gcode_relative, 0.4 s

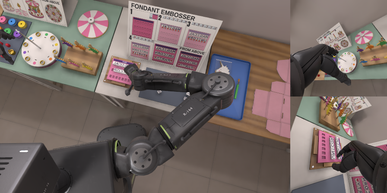R 426 -206 78, 5 -9 -99, 88 47 0, 13, tips 13 22 104, 13 57 105, 5 37 61, -8 34 53, -18 34 48. L 510 204 350, 0 0 -100, -100 0 0, 81, tips 13 10 103, 18 -89 104, 3 -90 105, -11 -90 102, -24 -88 86. Base. Camera 140 -239 909, 20 -2 -98, -17 -99 -1

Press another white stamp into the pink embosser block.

T1 G91 G1 X-17.5 Y-25.4 Z1.0 A-1.8 B-0.8 C14.8 S12.9
T1 M100 (middle) 0.3 -0.4 1.5
T1 M100 (ring) 0.0 0.0 1.8
T1 M100 (little) 0.7 -0.1 1.5
